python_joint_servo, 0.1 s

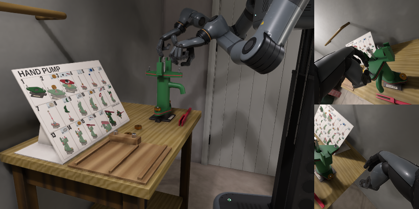R joints 8 55 -24 131 36 -70 47, 508 -192 265, -2 16 -99, 99 13 0, 38, tips 17 19 123, 26 74 125, 6 74 125, -13 40 66. L joints 22 25 -69 121 -23 -107 92, 440 26 231, 25 4 -97, -89 -38 -24, 2, tips 17 -32 108, 25 -56 109, 6 -45 63, -14 -43 56. Torso joints 751. Base. Camera 396 1016 326, 13 -96 -26, -99 -14 1
right.servo_j([0.139, 0.965, -0.412, 2.294, 0.632, -1.215, 0.816])
right.gripper.move(0.038)
right.move_thumb(0.017, 0.019, 0.123)
right.move_index(0.026, 0.074, 0.125)
right.move_middle(0.006, 0.074, 0.125)
right.move_ring(-0.013, 0.040, 0.066)
left.servo_j([0.388, 0.439, -1.208, 2.115, -0.403, -1.864, 1.612])
left.gripper.move(0.002)
left.move_thumb(0.017, -0.032, 0.108)
left.move_index(0.025, -0.056, 0.109)
left.move_middle(0.006, -0.045, 0.063)
left.move_ring(-0.014, -0.043, 0.056)
torso.move(0.751)
base.move(0.000, 0.000, 0.000)

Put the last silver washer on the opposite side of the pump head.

right.move_ring(-0.013, 0.040, 0.067)
left.servo_j([0.376, 0.448, -1.211, 2.109, -0.406, -1.842, 1.623])
left.gripper.move(0.000)
left.move_thumb(0.019, -0.038, 0.105)
left.move_index(0.024, -0.050, 0.105)
